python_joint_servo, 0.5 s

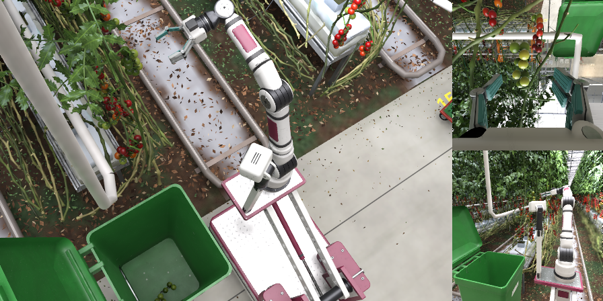R joints -4 16 0 61 75 88 -76, 798 269 1443, 2 97 -25, -100 2 0, 93. Torso joints 325. Camera -24 703 2789, 26 -28 -92, -54 -83 10
arm.servo_j([-0.067, 0.276, -0.004, 1.068, 1.311, 1.544, -1.329])
arm.gripper.move(0.093)
torso.move(0.325)

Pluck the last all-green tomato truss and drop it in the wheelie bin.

arm.servo_j([-0.096, 0.316, -0.066, 0.989, 1.360, 1.526, -1.282])
torso.move(0.324)
